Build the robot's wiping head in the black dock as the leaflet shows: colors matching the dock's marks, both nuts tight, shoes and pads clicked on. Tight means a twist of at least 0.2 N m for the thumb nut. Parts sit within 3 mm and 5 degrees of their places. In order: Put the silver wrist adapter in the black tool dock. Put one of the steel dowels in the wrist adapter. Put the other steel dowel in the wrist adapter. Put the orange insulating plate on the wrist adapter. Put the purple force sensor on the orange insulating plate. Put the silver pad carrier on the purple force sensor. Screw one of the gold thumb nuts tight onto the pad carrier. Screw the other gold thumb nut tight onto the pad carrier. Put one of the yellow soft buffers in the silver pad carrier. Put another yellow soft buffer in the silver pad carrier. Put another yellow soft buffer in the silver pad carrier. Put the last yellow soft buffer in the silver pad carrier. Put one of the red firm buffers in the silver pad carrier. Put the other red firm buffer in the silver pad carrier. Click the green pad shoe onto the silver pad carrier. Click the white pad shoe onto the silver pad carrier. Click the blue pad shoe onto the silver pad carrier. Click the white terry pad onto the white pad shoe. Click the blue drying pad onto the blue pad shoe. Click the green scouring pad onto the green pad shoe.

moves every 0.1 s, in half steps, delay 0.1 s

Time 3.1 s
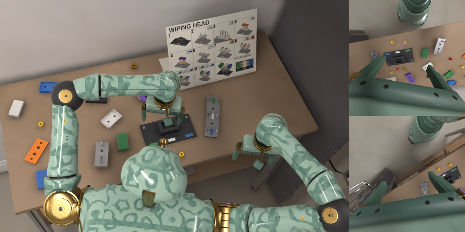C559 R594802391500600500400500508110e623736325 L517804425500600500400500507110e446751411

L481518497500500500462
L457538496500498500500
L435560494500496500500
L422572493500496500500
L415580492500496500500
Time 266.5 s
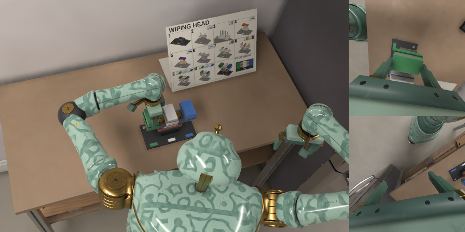C559 R630802402500600500400500509110e659735336 L509843450502600501468500595072e442799423

L500510500
L499512498
L499512498
L499516498
L500522500e501522497
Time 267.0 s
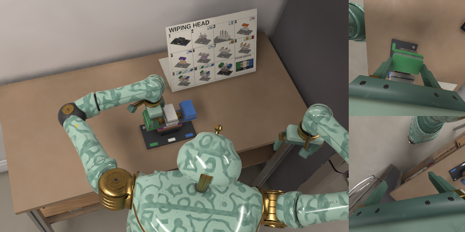C559 R630802402500600500400500509110e659735336 L509844450501600502468499595072e442800422

L500524500
L501500502
L500500500
hold
hold
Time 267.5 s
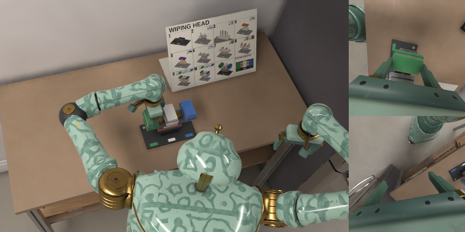C559 R630802402500600500400500509110e659735336 L509844450501600501468500595072e442800423

hold
hold
L500500500501500497510
L500500500501500497509
hold
hold
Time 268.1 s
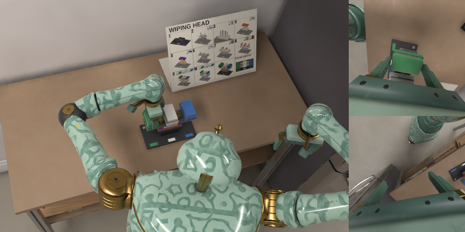C559 R630802402500600500400500509110e659735336 L509844450502600501468500595081e442800422

L501498497
L499478498
L498454496
L494430479
L488420455
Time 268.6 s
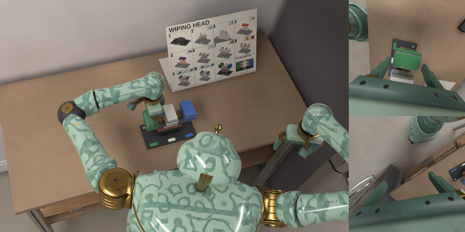C559 R630802402500600500400500509110e659735336 L508836448502600501468500595081e441794422

L481422438
L479432433
L483448442
L488464455
L494482474
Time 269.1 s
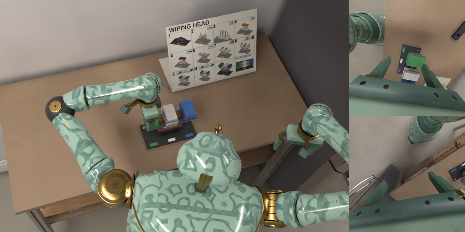C559 R630802402500600500400500509110e659735336 L504820434502600502468499595081e435781417

L497494488
hold
hold
L500498500
hold
hold
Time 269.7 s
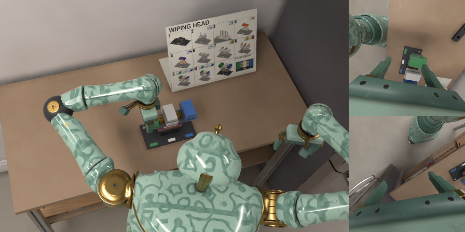C559 R630802402500600500400500509110e659735336 L504820433502600501468500595081e434781417

hold
hold
hold
hold
hold
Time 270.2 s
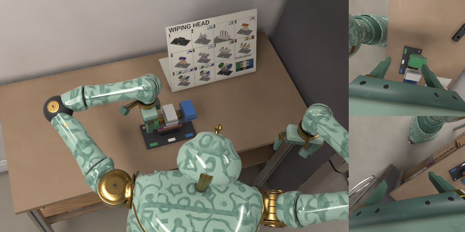C559 R630802402500600500400500509110e659735336 L504820433502600501468500595081e434781417

hold
hold
hold
hold
hold
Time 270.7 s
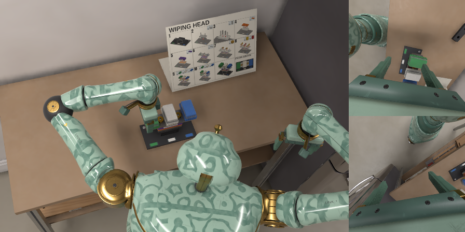C559 R630802402500600500400500509110e659735336 L504820433502600501468500595081e434781417

done
